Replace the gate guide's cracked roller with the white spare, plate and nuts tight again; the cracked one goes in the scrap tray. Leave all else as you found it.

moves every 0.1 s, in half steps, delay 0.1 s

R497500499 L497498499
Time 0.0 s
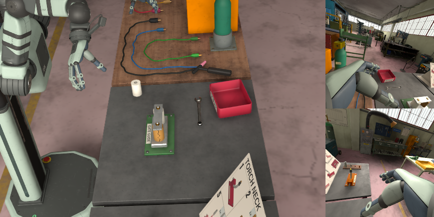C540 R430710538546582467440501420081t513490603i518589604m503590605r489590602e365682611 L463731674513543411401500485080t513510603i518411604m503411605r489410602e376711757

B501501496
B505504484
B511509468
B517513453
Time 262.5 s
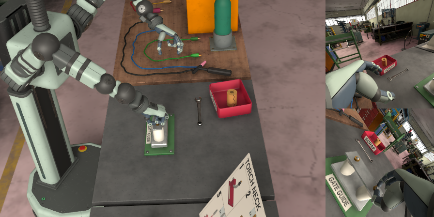C540 R473788564500600500599500515004t514527590i516549592m506538553r491536547e389704576 L486763645496577436400500507060t513497604i520425606m505424606r491466555e439710740

Rt500498500i500502500
Rt500497500i500502500
Rt500494500i499506500m500500501r500500501
Rt500492500i499509500m500499504r500499504
Rt499492500i498510499m500500505
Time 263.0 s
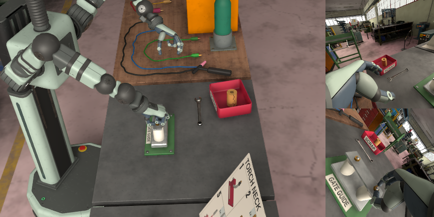C540 R473788564500600500599500515011t514522590i515554592m506538554r492536548e389704576 L486763645496577436400500507060t513497604i520425606m505424606r491466555e439710740

Rt500496500m500500505r500499505
Rm500500505r500499504
R497498499i500501500m500499504r500499504
R497494499m500499503
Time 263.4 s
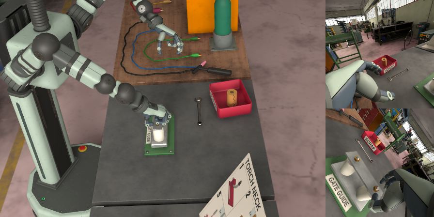C540 R473788564500600500599500515018t514518590i514561591m506537560r492534554e389704576 L486763645496577436400500507060t513497604i520425606m505424606r491466555e439710740

R497488499
R496472498m500500501
R492450496499500498500
R485444488496500491500
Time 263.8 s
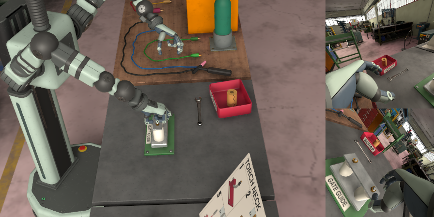C540 R472782563501600499599500515018t514518590i514561591m506536562r492534555e386701576 L486763645496577436400500507060t513497604i520425606m505424606r491466555e439710740

R477450484490500478500
R471460481485500469500
R467462476482500466500
R468464473484500468500
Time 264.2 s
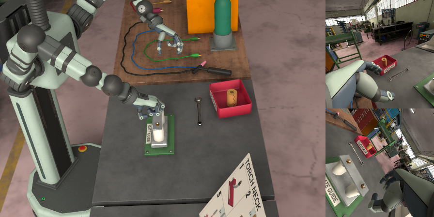C540 R468773559520597490597482516018t514518590i514561591m506537562r492534555e376694576 L486763645496577436400500507060t513497604i520425606m505424606r491466555e439710740

R468466473484500468500
R468466473484500468500
R468466473484500468500
R470470477486500471500
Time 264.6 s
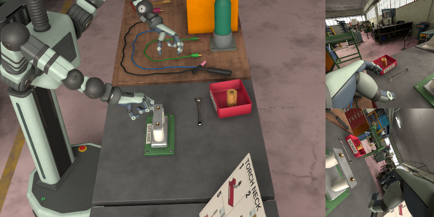C540 R462765553543588478590461520018t514518590i514561591m506537562r492534555e365691573 L486763645496577436400500507060t513497604i520425606m505424606r491466555e439710740

R477476484490500478500
R486484490493500486500
hold
hold
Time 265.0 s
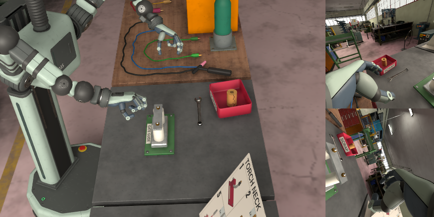C540 R459762550552581473585452522018t514518590i514561591m506537562r492534555e360691570 L486763645496577436400500507060t513497604i520425606m505424606r491466555e439710740

hold
hold
hold
hold
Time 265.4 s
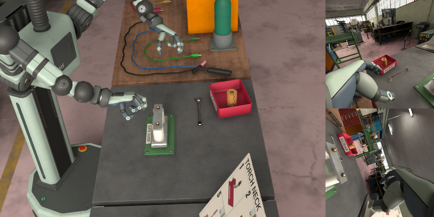C540 R459762550552581473585453522018t514518590i514561591m506537562r492534555e360691570 L486763645496577436400500507060t513497604i520425606m505424606r491466555e439710740

hold
hold
hold
hold
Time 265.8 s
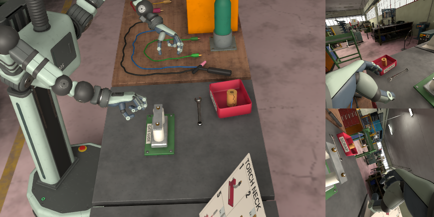C540 R459762550552581473585453522018t514518590i514561591m506537562r492534555e360691570 L486763645496577436400500507060t513497604i520425606m505424606r491466555e439710740

done
